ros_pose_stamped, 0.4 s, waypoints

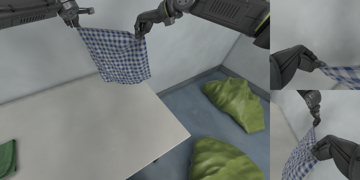R 625 -21 1228, 14 27 -95, 47 83 30, 0, tips 13 45 100, 18 49 106, 3 48 106, -11 40 102, -24 42 92. L 728 268 1229, 34 15 -93, -85 -37 -37, 0, tips 14 -37 103, 17 -48 106, 4 -45 103, -11 -42 103, -23 -43 92. Base. Head 0 49. Camera 134 0 1459, 66 0 -75, 0 -100 0
right_pose: {position: {x: 0.6251, y: -0.0205, z: 1.2282}, orientation: {x: 0.253, y: 0.955, z: 0.150, w: 0.035}}
right_gripper: {position: 0.0000}
right_thumb: {thumb_x: 0.0126, thumb_y: 0.0445, thumb_z: 0.0999}
right_index: {index_x: 0.0182, index_y: 0.0491, index_z: 0.1065}
right_middle: {middle_x: 0.0033, middle_y: 0.0481, middle_z: 0.1064}
right_ring: {ring_x: -0.0110, ring_y: 0.0402, ring_z: 0.1020}
right_little: {little_x: -0.0237, little_y: 0.0422, little_z: 0.0919}
left_pose: {position: {x: 0.7278, y: 0.2685, z: 1.2288}, orientation: {x: -0.820, y: 0.540, z: -0.102, w: 0.159}}
left_gripper: {position: 0.0000}
left_thumb: {thumb_x: 0.0143, thumb_y: -0.0366, thumb_z: 0.1026}
left_index: {index_x: 0.0174, index_y: -0.0476, index_z: 0.1056}
left_middle: {middle_x: 0.0036, middle_y: -0.0448, middle_z: 0.1033}
left_ring: {ring_x: -0.0105, ring_y: -0.0419, ring_z: 0.1026}
left_little: {little_x: -0.0227, little_y: -0.0435, little_z: 0.0922}
base: {forward: 0.0000, left: 0.0000, turn_left: 0.000}
head: {pan: 0.000, tilt: 0.850}

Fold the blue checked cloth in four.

right_pose: {position: {x: 0.6550, y: -0.0214, z: 1.2263}, orientation: {x: 0.263, y: 0.952, z: 0.151, w: 0.040}}
right_thumb: {thumb_x: 0.0144, thumb_y: 0.0475, thumb_z: 0.0987}
right_index: {index_x: 0.0169, index_y: 0.0374, index_z: 0.1023}
right_middle: {middle_x: 0.0038, middle_y: 0.0425, middle_z: 0.1037}
right_ring: {ring_x: -0.0110, ring_y: 0.0409, ring_z: 0.1019}
right_little: {little_x: -0.0236, little_y: 0.0431, little_z: 0.0919}
left_pose: {position: {x: 0.7480, y: 0.2755, z: 1.2272}, orientation: {x: -0.820, y: 0.539, z: -0.103, w: 0.163}}
left_thumb: {thumb_x: 0.0137, thumb_y: -0.0452, thumb_z: 0.0992}
left_index: {index_x: 0.0169, index_y: -0.0388, index_z: 0.1024}
left_middle: {middle_x: 0.0036, middle_y: -0.0455, middle_z: 0.1039}
left_ring: {ring_x: -0.0106, ring_y: -0.0428, ring_z: 0.1026}
left_little: {little_x: -0.0227, little_y: -0.0434, little_z: 0.0922}
base: {forward: 0.0000, left: -0.0002, turn_left: 0.000}
